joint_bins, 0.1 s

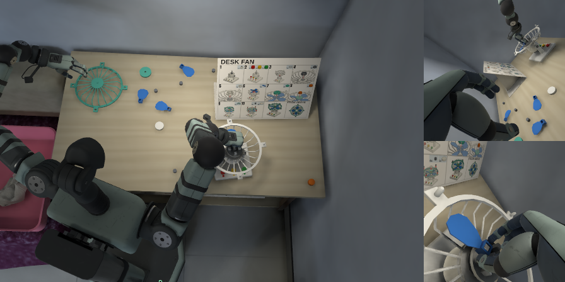R joints 138 10 22 113 59 -3 50, 500 -290 163, 3 -6 -100, 50 -86 7, 12, tips 13 22 104, 13 58 105, 5 36 58, -9 34 52. L joints 134 76 65 87 61 -56 -123, 463 333 312, 14 -37 -92, -33 86 -39, 52, tips 12 -7 104, 20 -72 105, 5 -72 105, -8 -34 55. Torso joints 701. Base. Camera -70 -347 1580, 36 9 -93, 37 -93 5

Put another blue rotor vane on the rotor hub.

132 124 132 127 129 122 124 54 128 128 128 128 128 128 128 128 128 128 128 128 128 128 128 128 128 128 128 165 128 128 128 128 128 128 128 128 128 128 128 128 128 128 128 128
